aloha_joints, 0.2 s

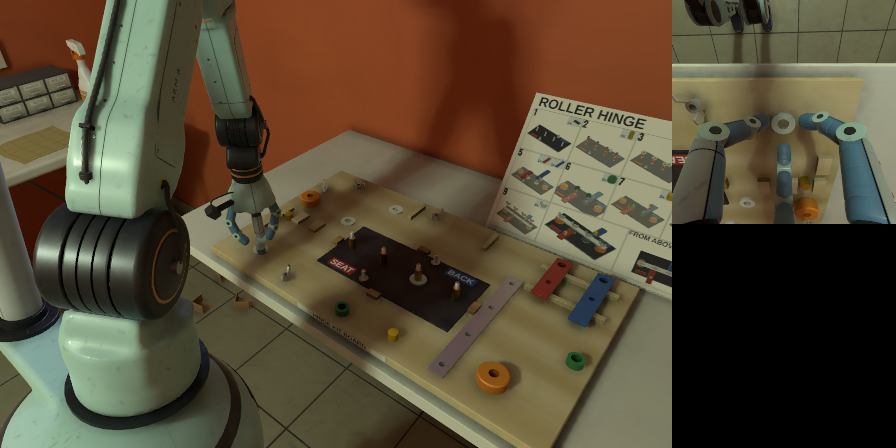R joints -31 28 124 -11 21 -17, 324 206 48, 0 0 -100, 53 85 0, 40, tips 0 -28 147, 24 14 146, -24 14 147. Torso joints 279. Base. Camera -188 -453 650, 62 54 -57, 64 -77 -4
[-0.535, 0.496, 2.166, -0.197, 0.369, -0.296, 0.28, 0.000, -0.028, 0.147, 0.024, 0.014, 0.146, -0.024, 0.014, 0.147, 0.279, 0.000, 0.000, 0.000]

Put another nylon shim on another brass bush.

[-0.531, 0.511, 2.163, -0.202, 0.358, -0.294, 0.28, 0.000, -0.028, 0.147, 0.024, 0.014, 0.146, -0.024, 0.014, 0.147, 0.279, 0.000, 0.000, 0.000]
